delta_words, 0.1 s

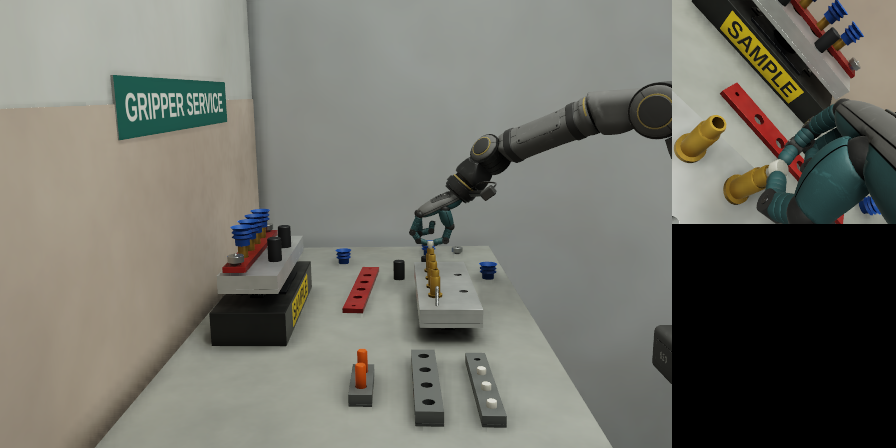R 177 302 1256, -8 100 1, -99 -8 9, 3, tips 15 28 90, 15 49 92, 5 37 54. Base. Camera 413, -1 20 98, 100 3 0

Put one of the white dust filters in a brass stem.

R left 1 down 5 close 3t500504498i501496498m500500500 B500500500
